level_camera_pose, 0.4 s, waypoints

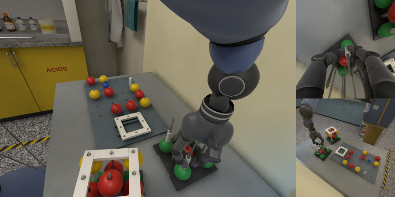R 154 364 218, -1 100 0, -96 -1 28, 3, tips 0 -13 177, 15 12 178, -15 13 177. Base. Camera 471, 5 59 81, 100 -9 0
R538591304499600500404499528003t500500500i500500500m500500500 B500500500

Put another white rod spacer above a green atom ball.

R538584305499600500404499528025t500488500i500511500m500510500
